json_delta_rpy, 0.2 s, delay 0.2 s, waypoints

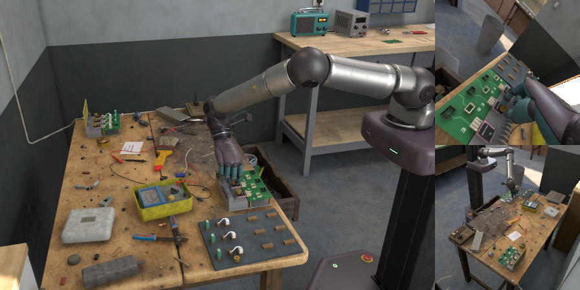R 556 -117 58, 0 0 -100, -11 99 0, 0, tips 6 38 125, 24 54 125, 7 45 70, -10 42 62, -21 41 56. Base. Camera 860 867 714, -22 -86 -46, -97 25 -1

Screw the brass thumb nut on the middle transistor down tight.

{"arm": {"position": {"x": -0.6, "y": -1.4, "z": -0.8}, "rotation": {"roll": -0.1, "pitch": 0.0, "yaw": -0.6}, "thumb": {"thumb_x": 11.9, "thumb_y": 8.9, "thumb_z": -3.0}, "index": {"index_x": -4.6, "index_y": -8.9, "index_z": -3.8}, "middle": {"middle_x": 0.0, "middle_y": -0.1, "middle_z": 0.0}, "ring": {"ring_x": -0.1, "ring_y": -0.1, "ring_z": -0.7}, "little": {"little_x": 0.5, "little_y": 0.1, "little_z": -0.4}}, "base": {"forward": 0.6, "left": -0.4, "turn_left": 0.0}}
